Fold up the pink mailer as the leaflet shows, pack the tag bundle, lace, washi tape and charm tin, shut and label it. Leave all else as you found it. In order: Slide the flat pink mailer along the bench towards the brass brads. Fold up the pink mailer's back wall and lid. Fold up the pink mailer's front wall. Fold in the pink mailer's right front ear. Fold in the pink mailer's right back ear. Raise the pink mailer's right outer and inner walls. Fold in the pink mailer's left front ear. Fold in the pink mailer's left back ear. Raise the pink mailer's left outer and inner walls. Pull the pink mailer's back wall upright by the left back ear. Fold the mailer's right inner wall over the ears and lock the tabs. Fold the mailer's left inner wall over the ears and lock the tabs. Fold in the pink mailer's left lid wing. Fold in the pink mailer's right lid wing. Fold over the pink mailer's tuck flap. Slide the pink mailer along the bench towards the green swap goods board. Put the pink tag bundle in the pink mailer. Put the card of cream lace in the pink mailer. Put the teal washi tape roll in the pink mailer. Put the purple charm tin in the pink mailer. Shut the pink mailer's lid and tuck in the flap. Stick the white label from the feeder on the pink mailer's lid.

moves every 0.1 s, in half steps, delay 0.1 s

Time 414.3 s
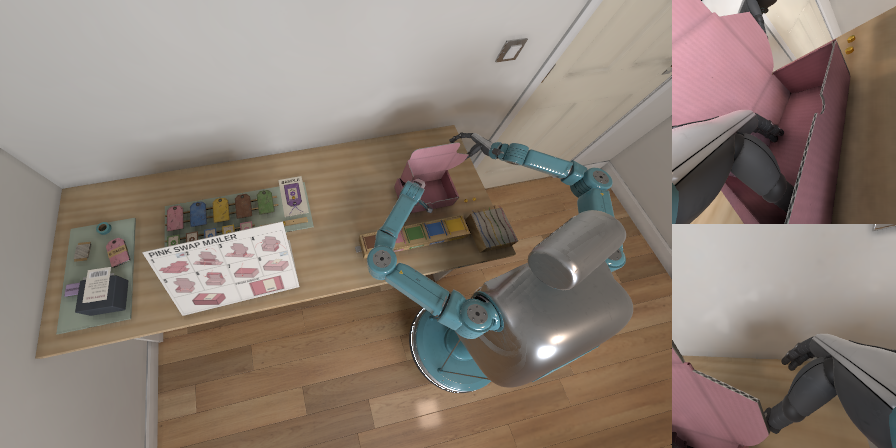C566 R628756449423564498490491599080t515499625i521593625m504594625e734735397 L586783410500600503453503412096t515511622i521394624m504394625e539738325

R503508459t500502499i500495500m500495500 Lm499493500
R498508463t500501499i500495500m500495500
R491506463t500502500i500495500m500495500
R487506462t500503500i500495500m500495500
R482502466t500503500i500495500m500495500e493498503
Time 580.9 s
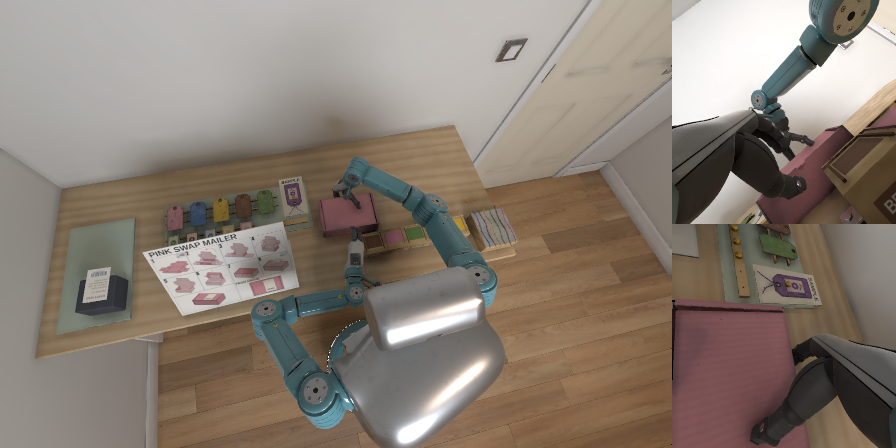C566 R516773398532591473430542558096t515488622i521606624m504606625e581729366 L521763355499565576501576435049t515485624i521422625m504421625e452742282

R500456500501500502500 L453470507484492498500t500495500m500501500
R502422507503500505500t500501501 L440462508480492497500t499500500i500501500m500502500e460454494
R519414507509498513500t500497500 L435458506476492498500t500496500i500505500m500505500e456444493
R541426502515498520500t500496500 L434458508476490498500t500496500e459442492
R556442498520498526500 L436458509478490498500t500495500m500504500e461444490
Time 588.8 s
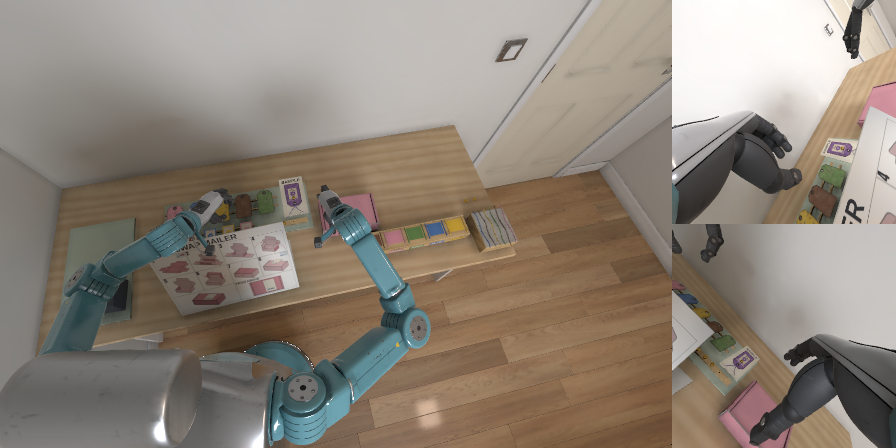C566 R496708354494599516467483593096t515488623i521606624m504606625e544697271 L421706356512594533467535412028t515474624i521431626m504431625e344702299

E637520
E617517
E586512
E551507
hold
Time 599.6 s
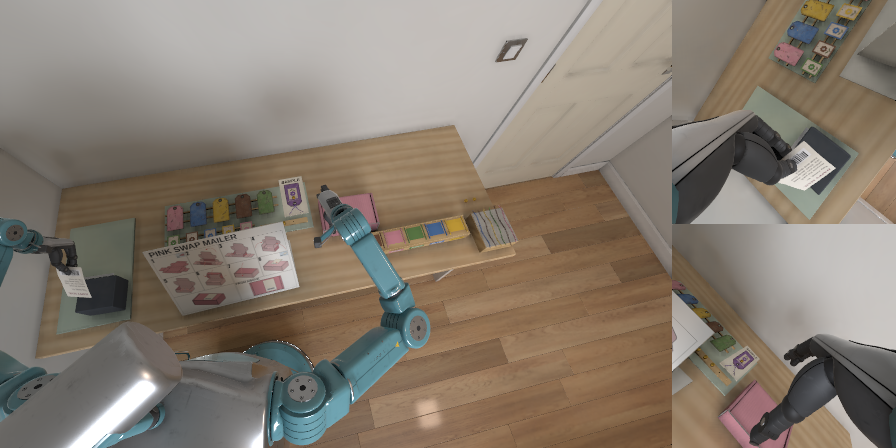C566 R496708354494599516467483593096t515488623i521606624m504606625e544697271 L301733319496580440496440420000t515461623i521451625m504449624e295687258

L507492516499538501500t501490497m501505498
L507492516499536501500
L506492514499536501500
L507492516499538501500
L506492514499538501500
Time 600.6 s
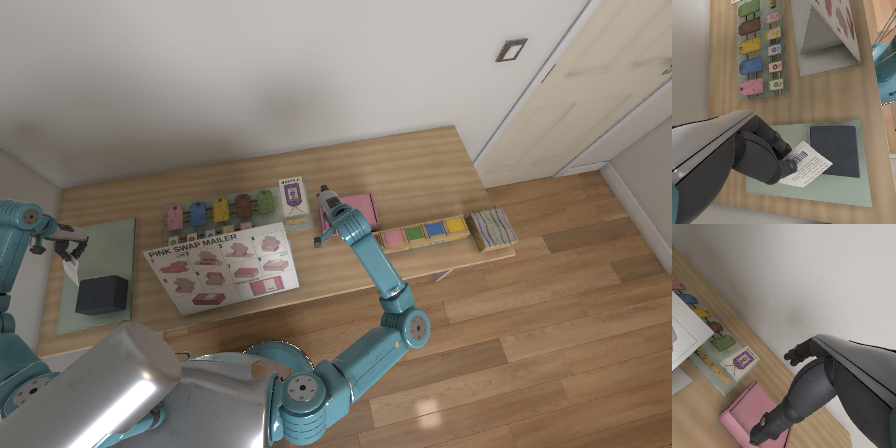C566 R496708354494599516467483593096t515488623i521606624m504606625e544697271 L303728327456578455449437441000t515461624i521451625m505450624e300689269

L506492514499536501500
L507492513499536501500i499505498m500504497
L507490513499538501500
L504490513499538501500
L504492513499536501500
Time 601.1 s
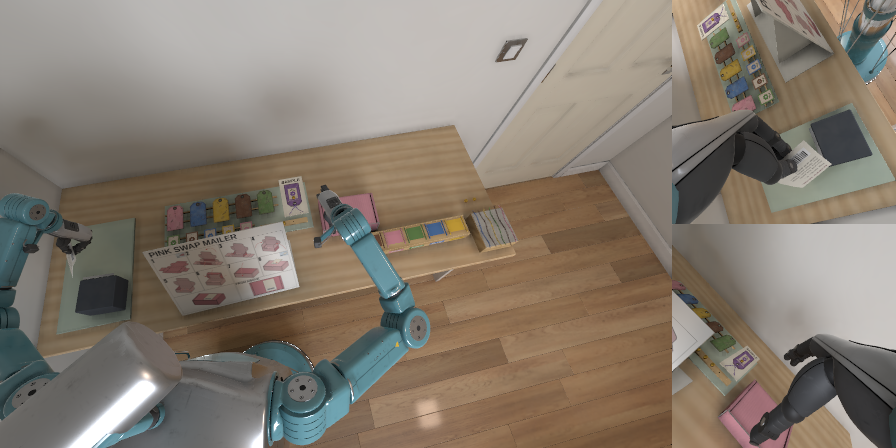C566 R496708354494599516467483593096t515488623i521606624m504606625e544697271 L304726332442577472433436462000t515461624i521450625m505450623e302688272

L504492513499536501500
L504492513499538501500
L504492513500538500500
L504492513500536500500
L503492511499536501500
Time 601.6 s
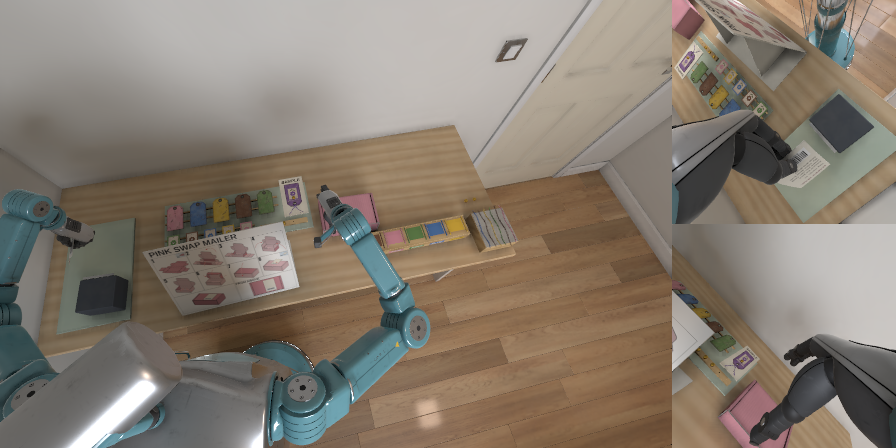C566 R496708354494599516467483593096t515488623i521606624m504606625e544697271 L304723336435576492425435488000t515461624i521450625m505450623e303688274

L503490511499538501500
L503490514500538503500
L503490514500536503500
L503492511499536501500
L503492511499536501500
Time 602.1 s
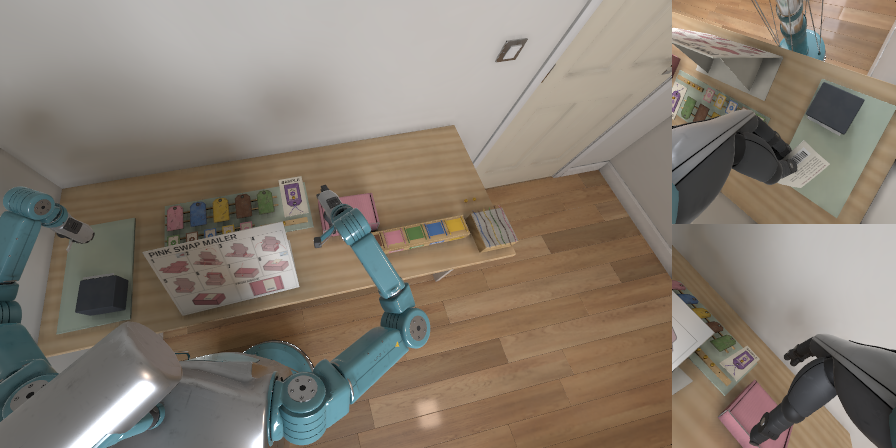C566 R496708354494599516467483593096t515488623i521606624m504606625e544697271 L305721340435575514426434513000t515461624i521450625m505450623e303687275

L501492513499538501500
L501492513499536501500
L500492511499530501500
L501494510500524500500
L501498504500514500500
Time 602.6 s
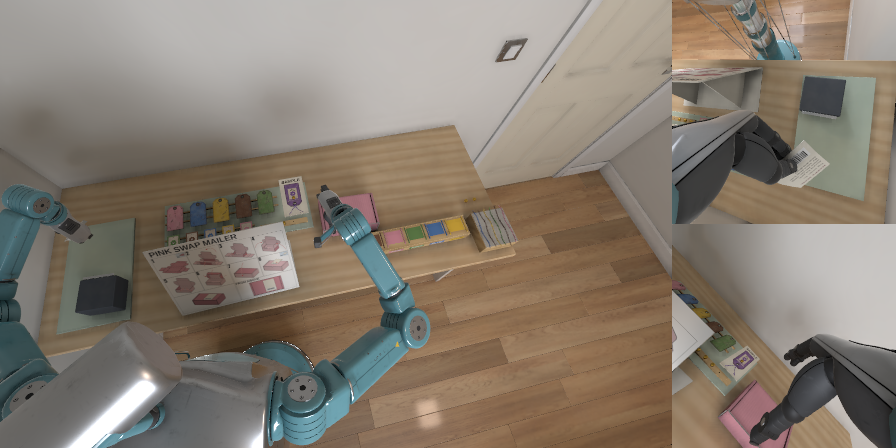C566 R496708354494599516467483593096t515488623i521606624m504606625e544697271 L306719344442574533435433537000t515461624i521450625m505450623e303685276

hold
hold
hold
B501497497
B504488491
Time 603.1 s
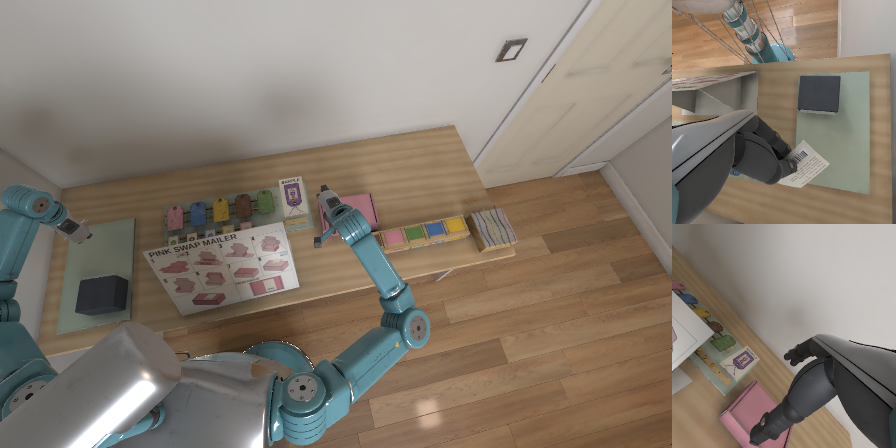C566 R496708354494599516467483593096t515488623i521606624m504606625e544697271 L306719345444574537438433541000t515461624i521450625m505450623e303685276

B508476482
B512464473
B515454465
L504498501 B517446459
B518442456
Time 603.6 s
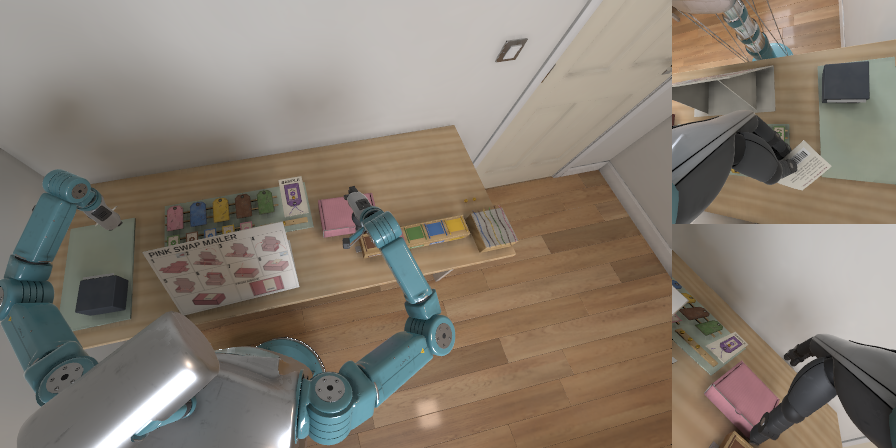C566 R520708353496599517475483595096t515488623i521606624m504606625e562697266 L331719358447574541441433545000t515461624i521450625m505450623e323685289

B519440454
B518441455
B517444458
B515451462
B513460469
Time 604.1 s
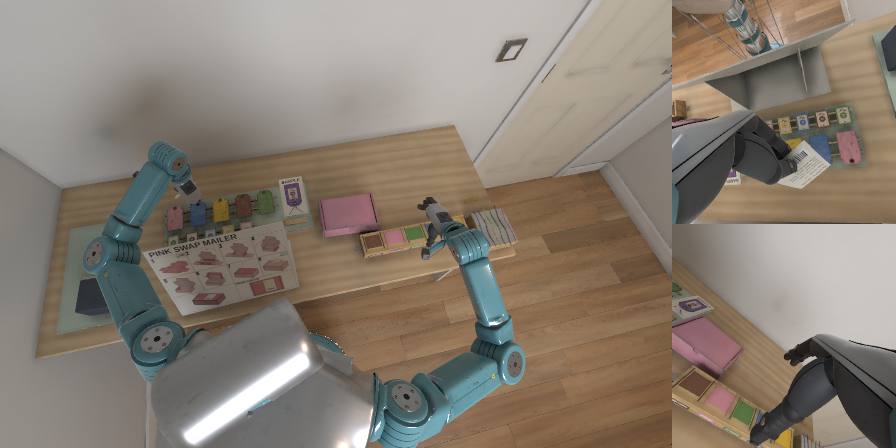C566 R574708343498599517491483598096t515488623i521606624m504606625e600697251 L388719380454574549450433555000t515461624i521450625m505450623e368685314

B510470477
B506482486
B503493494
B506494494
B514486486
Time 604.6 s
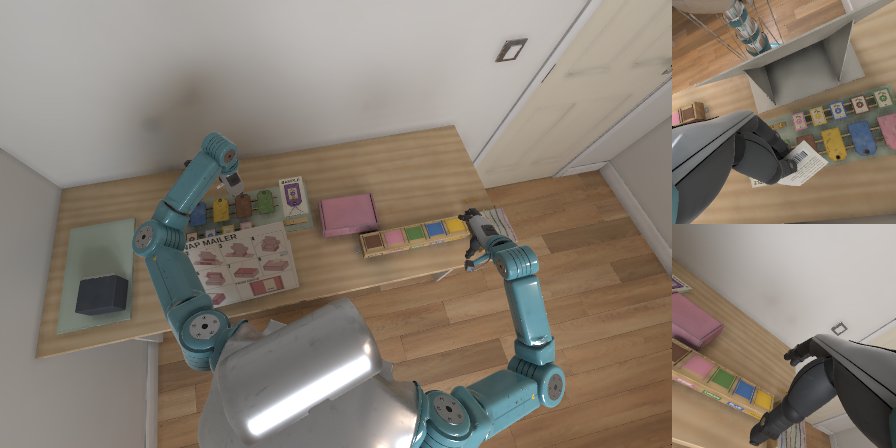C566 R597708335499598517498483598096t515488623i521606624m504606625e616697242 L415718387458574552454433558000t515461624i521450625m505450623e390685322

B523475475
B530466466
B536459460
B540455456
B541453453
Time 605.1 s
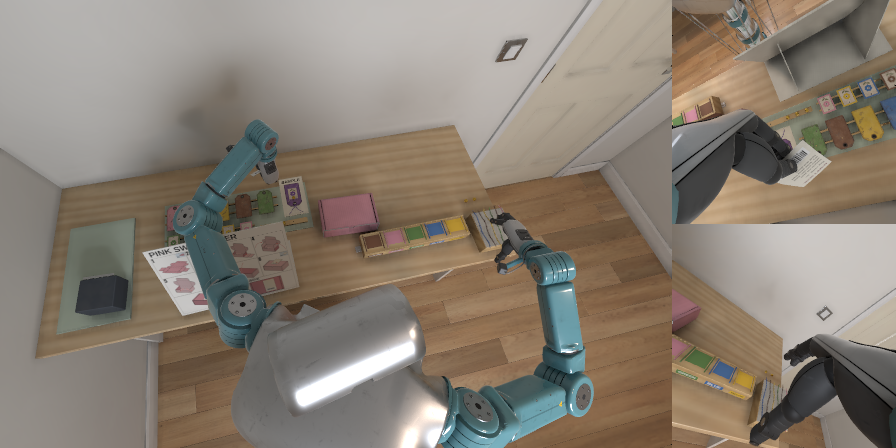C566 R624708331502598517508483598096t515488623i521606624m504606625e634697236 L447719400464574556460433563000t515461624i521450625m505450623e417685339

B541452453
B539455456
B535460460
B530466466
B523474474
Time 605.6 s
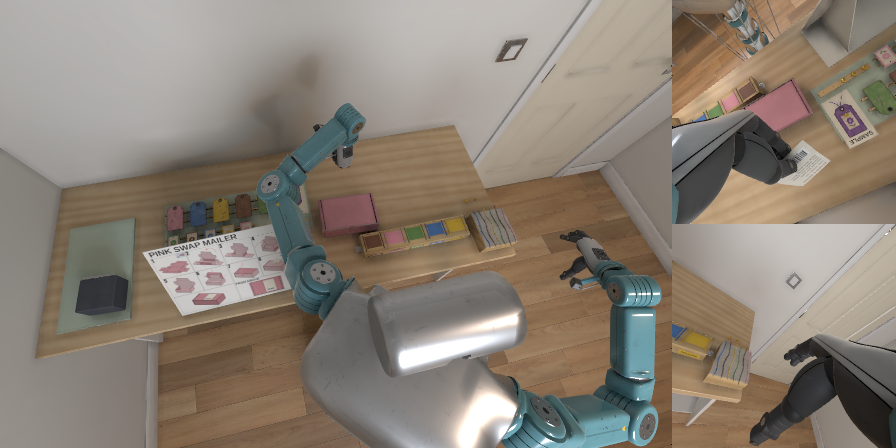C566 R670708318504599517525483595096t515488623i521606624m504606625e663697222 L508719416474574561471433568000t515461624i521450625m505450623e466685360

B515483483
hold
hold
hold
hold
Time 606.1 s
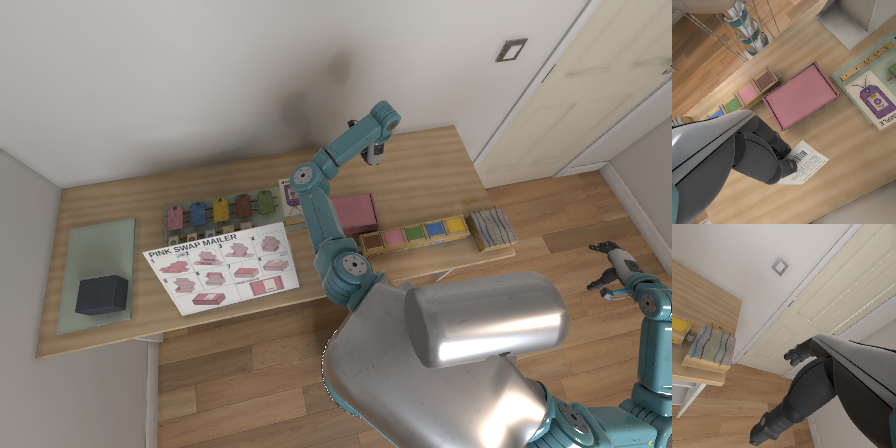C566 R684708312505599516530483594096t515488623i521606624m504606625e672697216 L527718418477574563475433570000t515461624i521450625m505450623e483685365

hold
hold
hold
hold
hold
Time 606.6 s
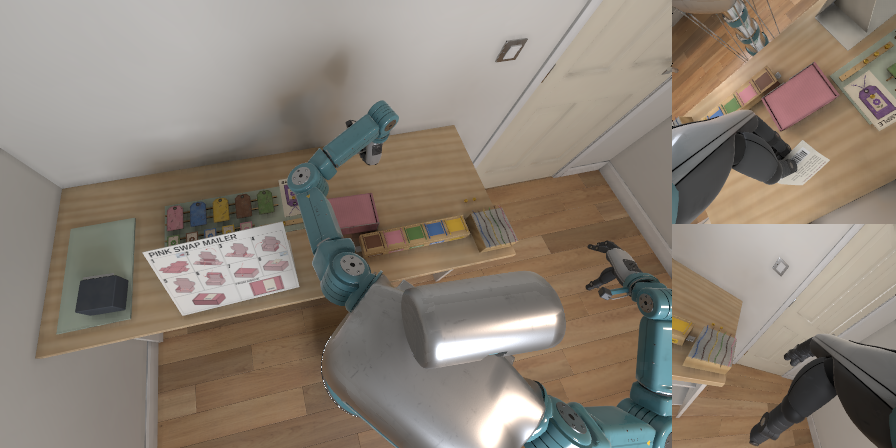C566 R683708312505599516530483594096t515488623i521606624m504606625e672697217 L527719418477574563475433570000t515461624i521450625m505450623e483685365

L497510477498504500500
L490522454496508499500
L483534431494510499500
L483540419494512497500t501491497
L484542413492514497500
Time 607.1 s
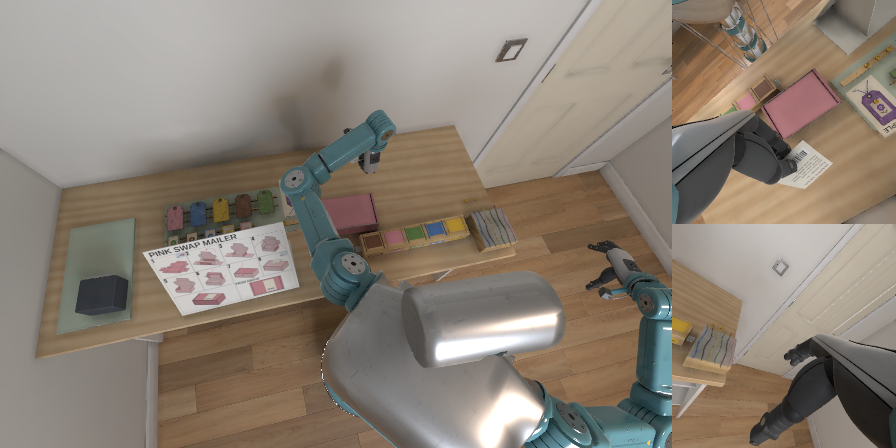C566 R684708312505599516530483594096t515488623i521606624m504606625e672697217 L525723410480576562478435572000t515461624i521450625m505450623e476686362

L484544413492514497500
L483550421492512499500
L487554436492510499500
L493552463
L498544486498502500500
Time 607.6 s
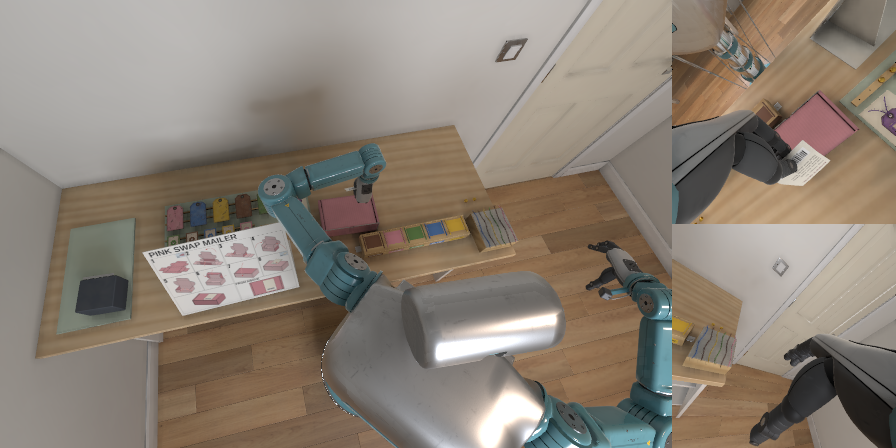C566 R684708312505599516530483594096t515488623i521606624m504606625e672697217 L521735389489579560485439578000t515461624i521450625m505451623e462685354

L498526500
L500510502
hold
hold
hold
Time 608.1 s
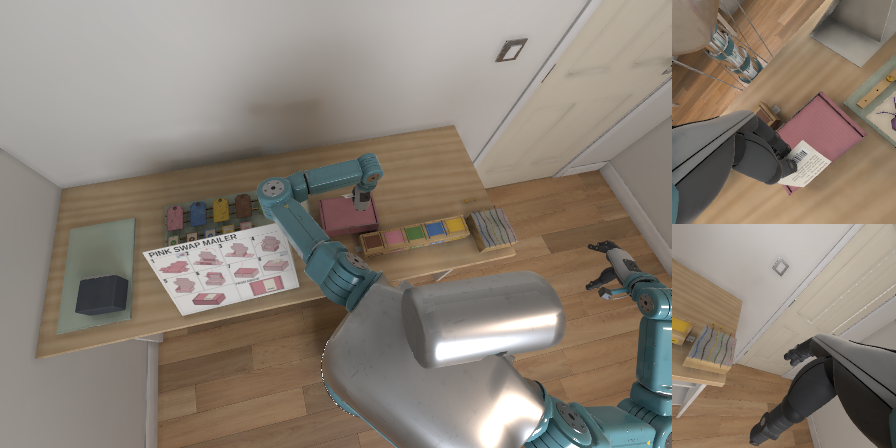C566 R684708312505599516530483594096t515488623i521606624m504606625e672697217 L521741387489580559486440579000t515461624i521450625m505451623e461686353

hold
hold
L498498500
hold
hold
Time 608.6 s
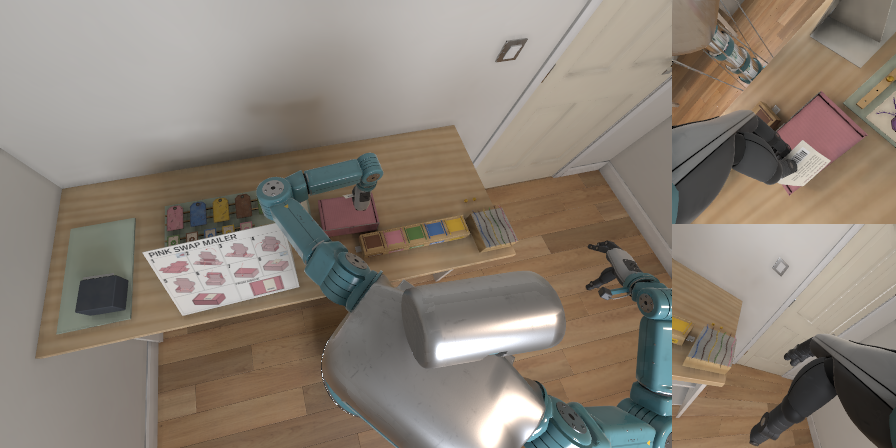C566 R684708312505599516530483594096t515488623i521606624m504606625e672697217 L521741387489580559486440579000t515461624i521450625m505451623e461686353

hold
L500510500500504500500
L500520500500508500500
L498528502500512500500
L498532500498514500500
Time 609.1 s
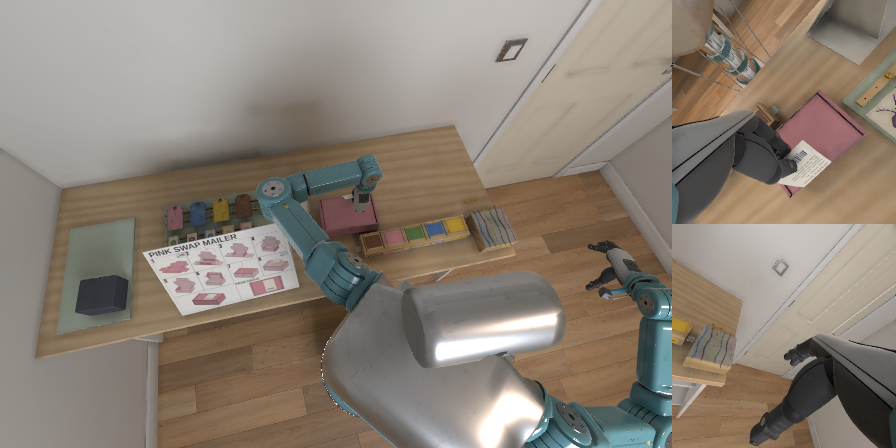C566 R684708312505599516530483594096t515488623i521606624m504606625e672697217 L521744387491580560489440579000t515461624i521450625m505451623e461686353

L499532490490510499500
L501530480482504497500
L503530476476500497500
L503534476470500498500
L503534482466500497500
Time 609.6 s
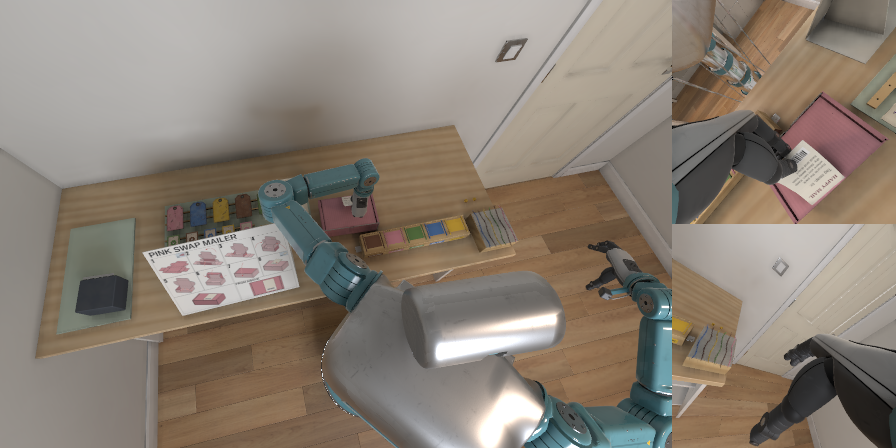C566 R684708312505599516530483594096t515488623i521606624m504606625e672697217 L521752383496587548493451587000t515461624i521450625m505451623e462688353

L499532492464500497500
L500528498464500497500
L500524502464500497500
L499520506464500497500
L499516510464500497500
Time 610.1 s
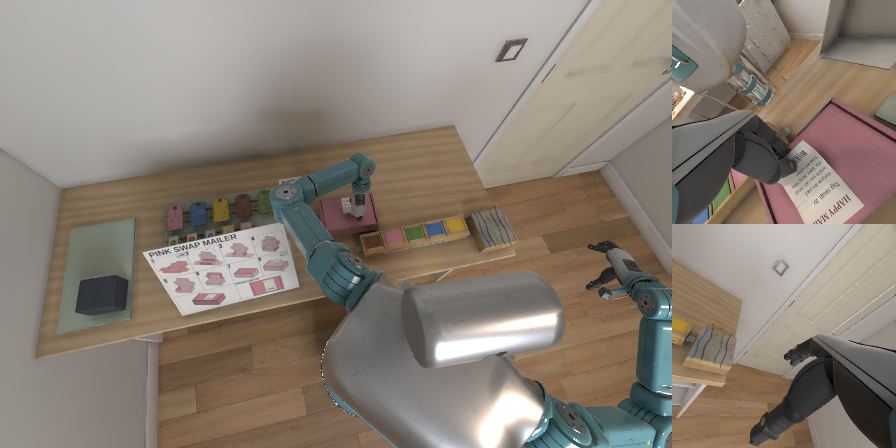C566 R684708312505599516530483594096t515488623i521606624m504606625e672697217 L521760380499598518492482598000t515461624i521450625m505451623e468695355

L501512510464500499500
L501512510464500499500
L499514510466500497500
L499518508470500498500e560510517
L499522506482500499500e545504512
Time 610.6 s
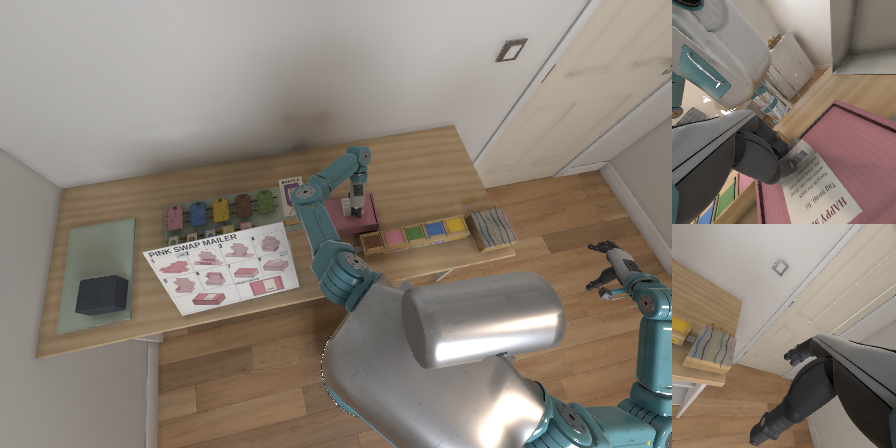C566 R684708312505598516530483594096t515488623i521606624m504606625e672697217 L521763382502599485492515598000t515461624i521450625m505451623e482702359

L499526504t501489496i500508496m499501500e523502505
Le508504501
L498522500
hold
L498518500500500500500
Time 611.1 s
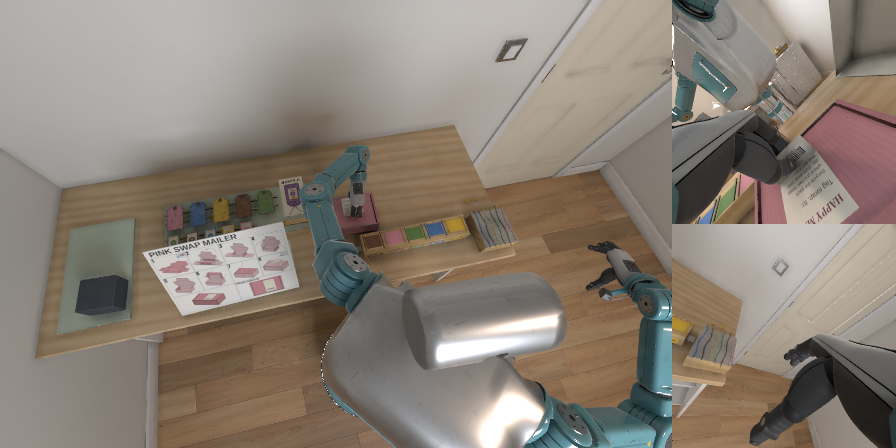C566 R684708311505598516530483594096t515488623i521606624m504606625e672697217 L522764382502598479492521597000t516459623i522449625m504449624e488702361

hold
hold
L500500502500500500500
hold
hold
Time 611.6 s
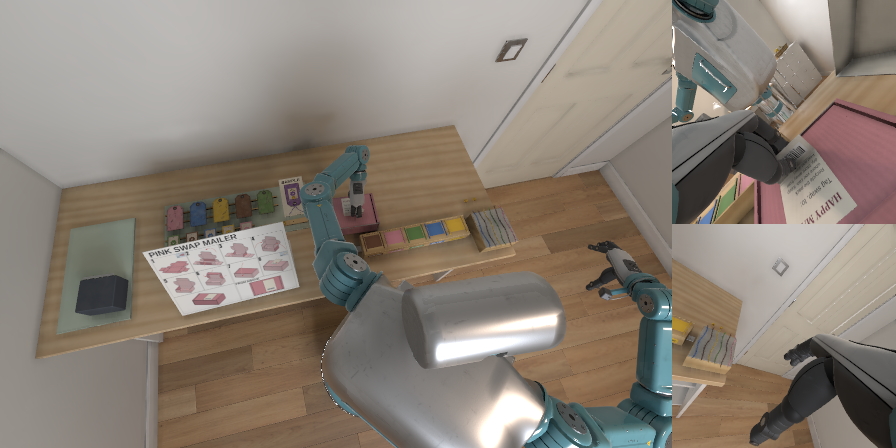C566 R684708312505599516530483594096t515488623i521606624m504606625e672697217 L522764382503598479492522597000t516459622i522448625m504448624e488702361

hold
Lt501493498i498509497
Lt500497499i499504499m500501500
Lt500500499i500499500m500499500
Lt500501500
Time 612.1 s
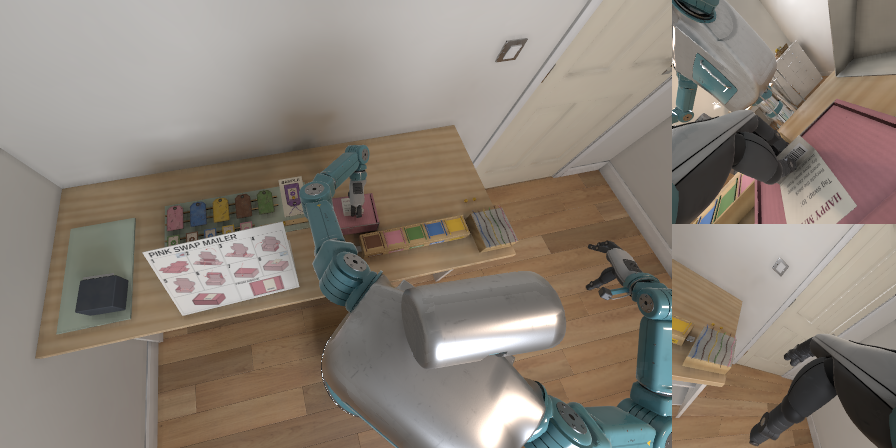C566 R684708312505598516530483594096t515488623i521606624m504606625e672697217 L522764382502598479492521597000t516459623i522448626m503448625e488702361

Lt500502500i501498500m500498500
Li500497500m500498500
Lt500504500i500495500m500496500
Lt500511501i501486499m500488500
Lt500518501i500479499m500486500
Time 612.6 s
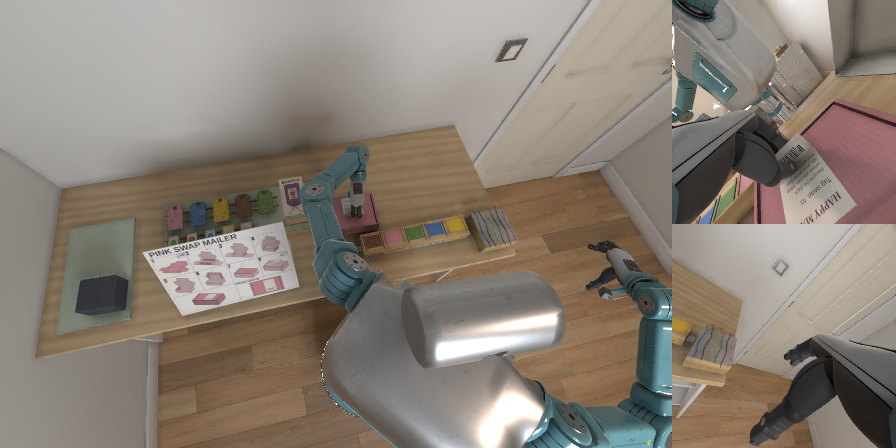C566 R684708312505599516530483594096t515488623i521606624m504606625e672697217 L522765382502598479492521597004t515463623i522444625m503444625e488702361

Lt500521501i500473498m500482500
Lt500527502i499469497m501481501
Lt500537502i497468497m501480501
Lt500535498i498484500m501480500
Lt500535496i500497503
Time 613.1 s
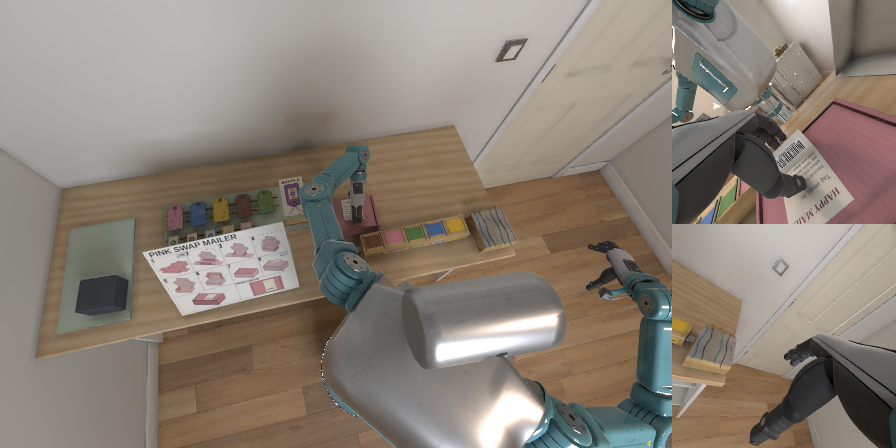C566 R684708311505598517530483594096t515488623i521606624m504606625e672697217 L522764382502598479492521597063t516488625i521404622m504416626e488701361

Lt501531494
Lt501524494i501504502
Lt499514494
Lt499505498
Lt499498500
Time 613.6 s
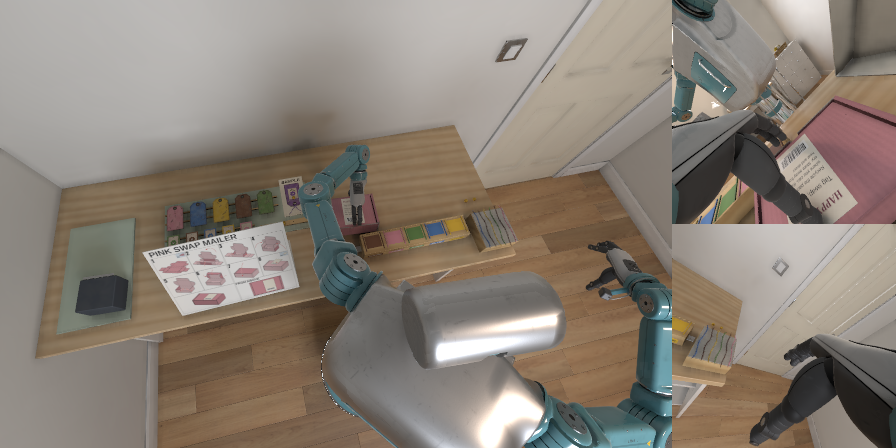C566 R684708312505599516530483594096t515488623i521606624m504606625e672697217 L522764382502598480492520598096t516521620i521406625m504406625e487701361

Lt499495501
Lt500492502
Lt500491502
Lt500489503
Lt501488503
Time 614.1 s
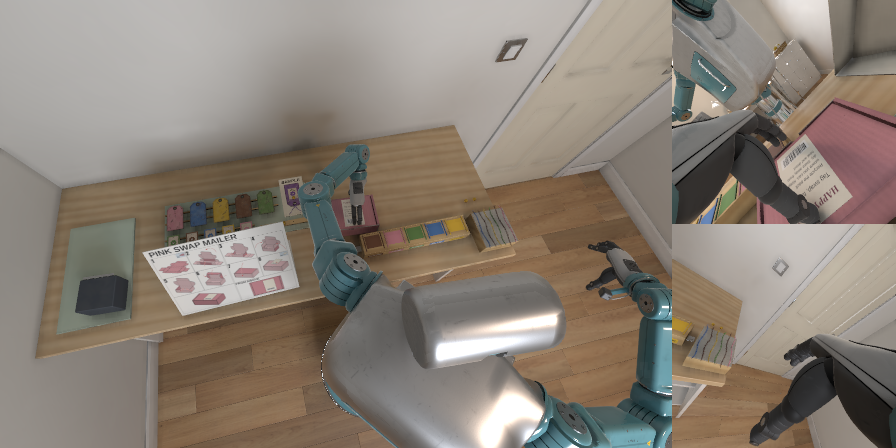C566 R684708312505599516530483594096t515488623i521606624m504606625e672697217 L522763383502598481492519598094t515515621i521406625m504406625e487701361

Lt502488502
L499514492t501488501
L498520488496500501500t500490501
L496522485t500492501
L496520485t499493501
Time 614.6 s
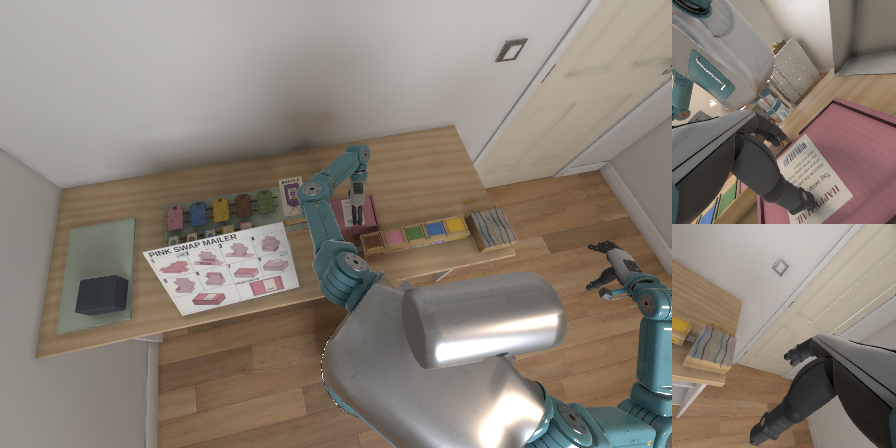C566 R684708311505598517530483594096t515488623i521606624m504606625e672697217 L522764382502598483492517598083t516504623i521406625m504406625e486701360

L498518486
L498516486
L498516486
L498514488
L498514488t500495501
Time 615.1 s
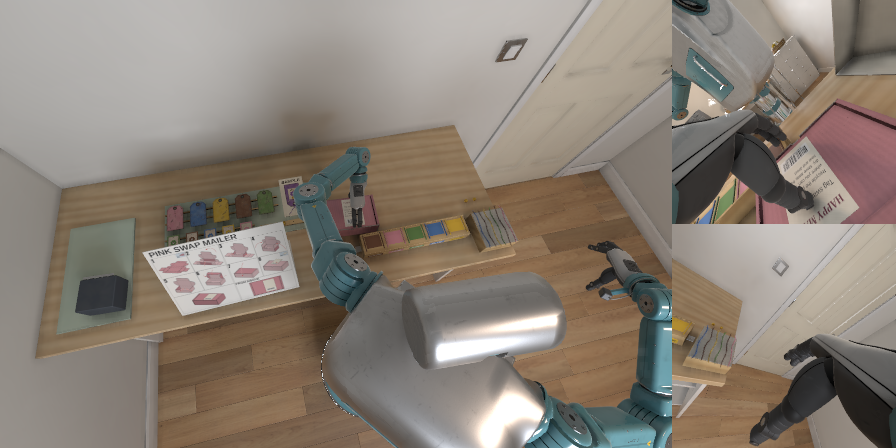C566 R684708311505598516530483594096t515488623i521606624m504606625e672697217 L522764380502599483491517598082t515503624i521406625m504406625e484701360

L498514488
L498512486494500499500t500495502
L500512486496500499500
L500512488498500502500
L500512488500500500500
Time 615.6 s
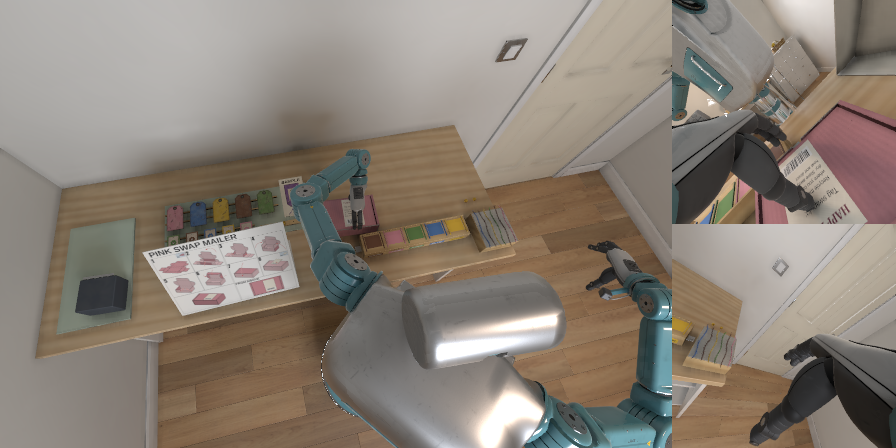C566 R684708312505598516530483594096t515488623i521606624m504606625e672697217 L522764378502599484491516598084t515504624i521406625m504406625e481701359

L500512488
L500510488498500500500
L500510488498500502500t500493501
L499508490498500500500
L499498490500500500500t501492501
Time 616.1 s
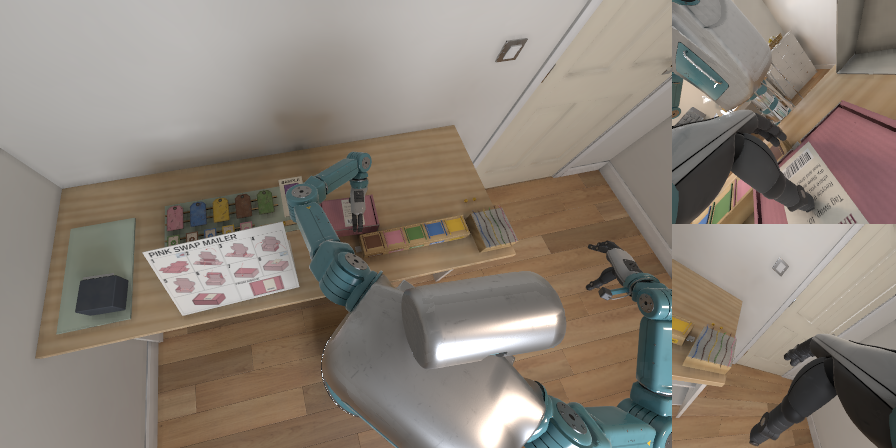C566 R684708312505599516530483594096t515488623i521606624m504606625e672697217 L522764376501599487491513599084t515504625i521406625m504406625e479700358

L499486492504500501500
L498478516508500501500t501497500
L495480548510500501500t500502499
L497488548508500501500
L499494524t500503499
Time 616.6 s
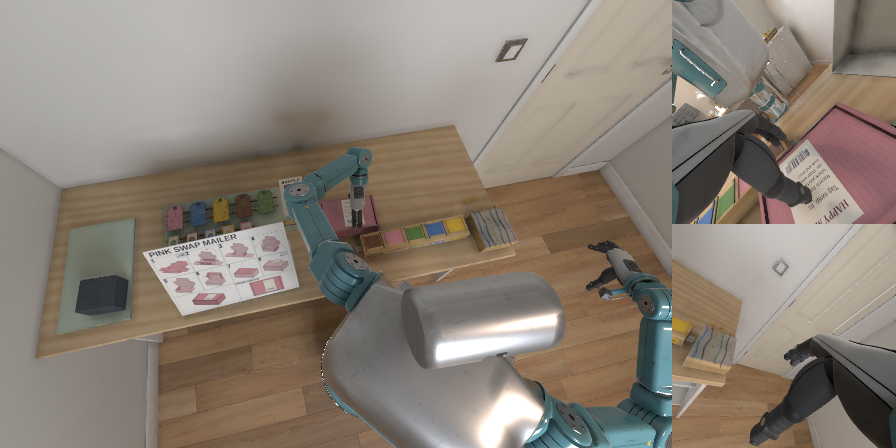C566 R684708312505598516530483594096t515488623i521606624m504606625e672697217 L521761381500600494491506599078t515498625i521406625m504406625e477698358

hold
Lt500501500
hold
L502506502502498500500t500504500i500497500m500497500
L500514512504492501500t500505500i500495500m500495500
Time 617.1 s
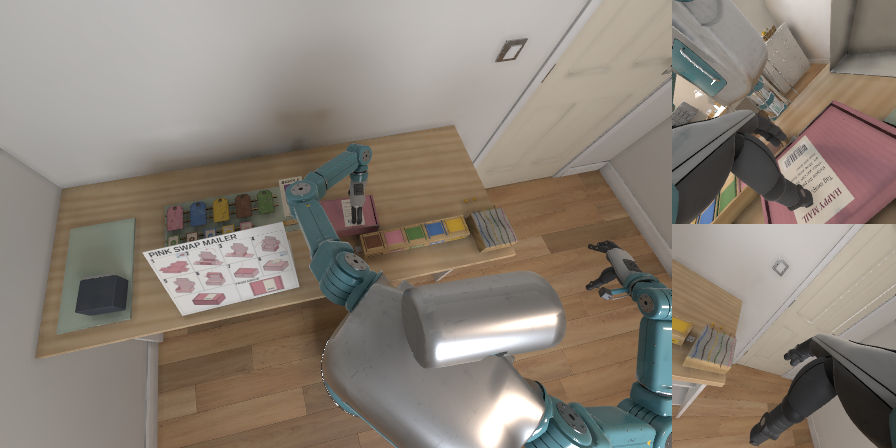C566 R684708312505599516530483594096t515488623i521606624m504606625e672697217 L521760383500600495491505599080t515501624i521406625m504405625e479698359

L499522518506488501500
L500526516
L501524510
L499518504
L500512500
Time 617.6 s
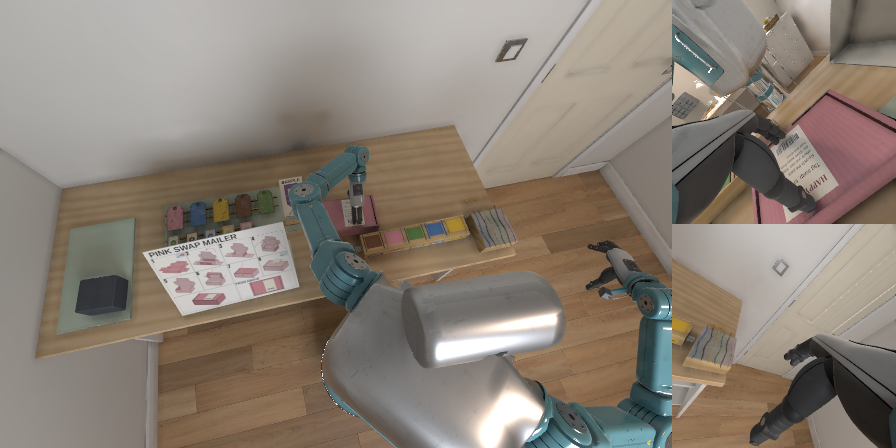C566 R684708312505599516530483594096t515488623i521606624m504606625e672697217 L521766386500600498485502599090t515506624i521401625m504401625e481700359

L500512498
hold
hold
L498510498
Lt499498500
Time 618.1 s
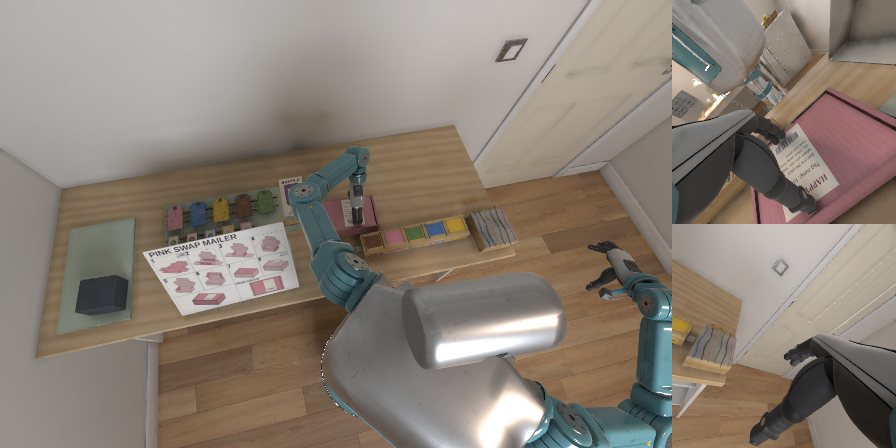C566 R684708311505598517530483594096t515488623i521606624m504606625e672697217 L521766386500600500485500599091t516507624i521401625m504401625e480700359

hold
Lt499497501
hold
Lt499496501
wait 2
L500502500t499496501
L498492500t499495501
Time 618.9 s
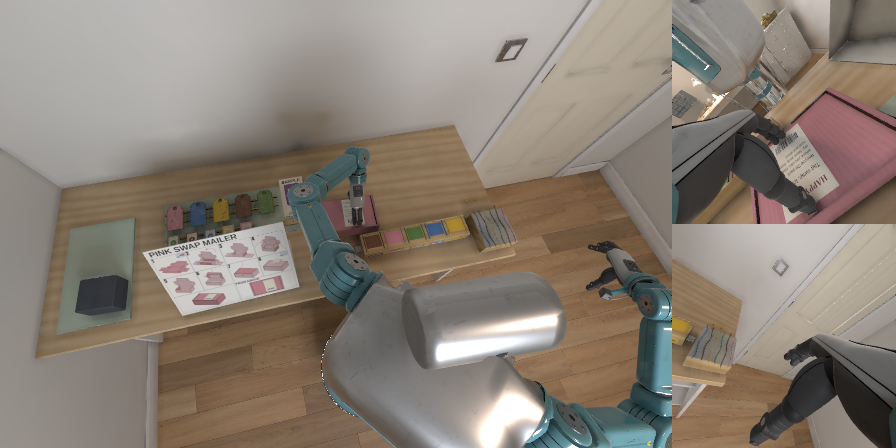C566 R684708312505598517530483594096t515488623i521606624m504606625e672697217 L521766386500600500485500599092t515507624i521401625m504401625e480700359

L498464500t499495501
L496434497
L482424487t500501500
L459436474t500503499
L442450466
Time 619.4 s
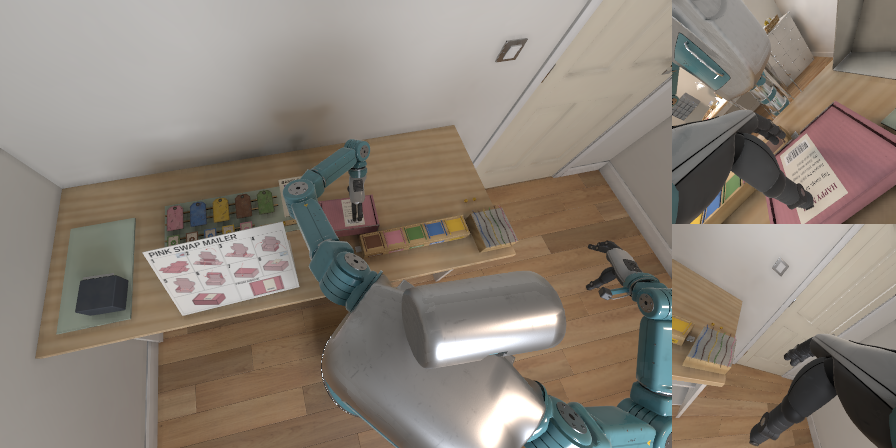C566 R684708312505599516530483594096t515488623i521606624m504606625e672697217 L520755385500600498486502599087t514503625i521401625m504401625e476696359

L435458461
L433460456t501501500
L433462456
L441468463
L452474471
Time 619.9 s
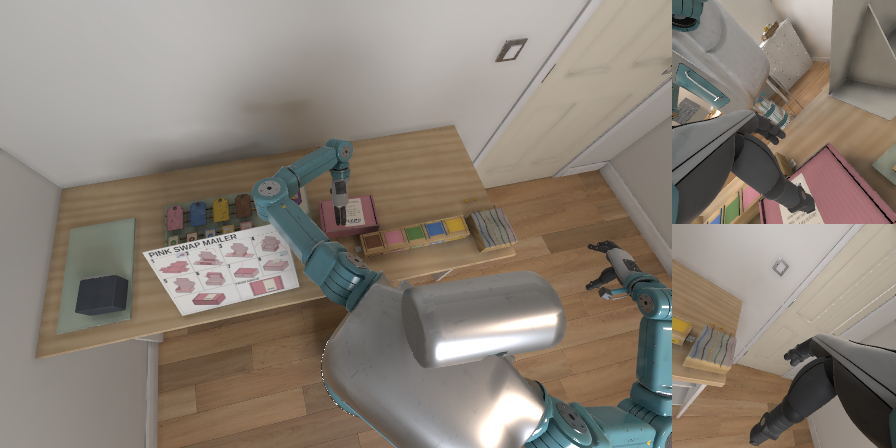C566 R684708312505599516530483594096t515488623i521606624m504606625e672697217 L503743375500600499486501599090t515506624i521401625m504401625e457682351

L470484482
L487494492
hold
L500500500500500500500
hold
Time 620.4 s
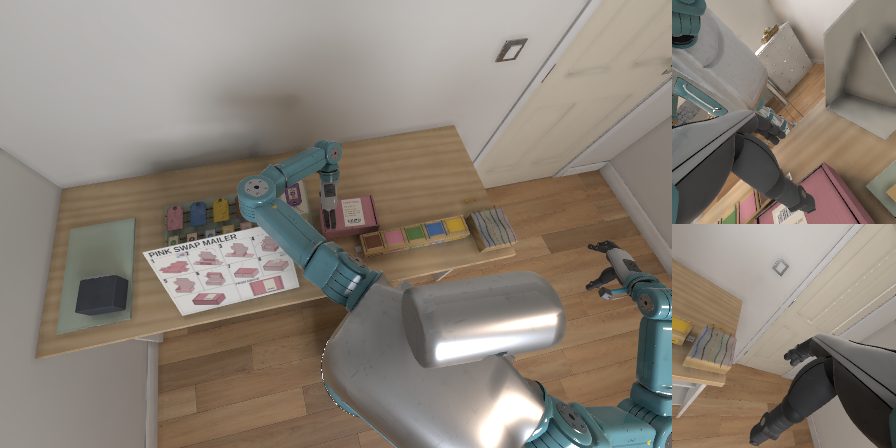C566 R684708312505599516530483594096t515488623i521606624m504606625e672697217 L496740370500600498486502599090t515506624i521401625m504401625e452674347

hold
hold
hold
hold
hold
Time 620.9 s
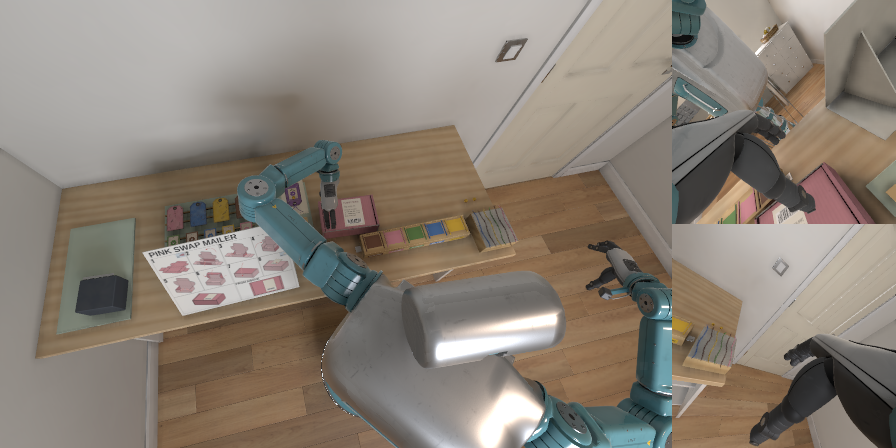C566 R684708312505599516530483594096t515488623i521606624m504606625e672697217 L496739370500600498486502599090t515506624i521401625m504401625e451673347

hold
hold
hold
hold
hold
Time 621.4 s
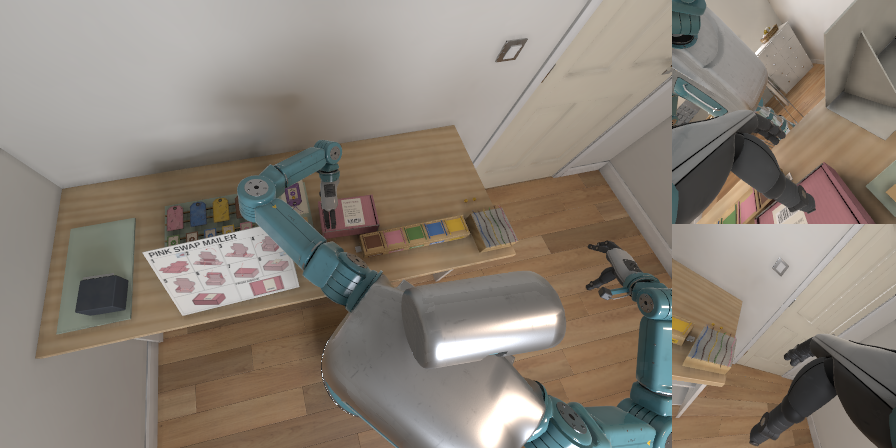C566 R684708312505599516530483594096t515488623i521606624m504606625e672697217 L496739370500600498486502599090t515506624i521401625m504401625e451673347

done
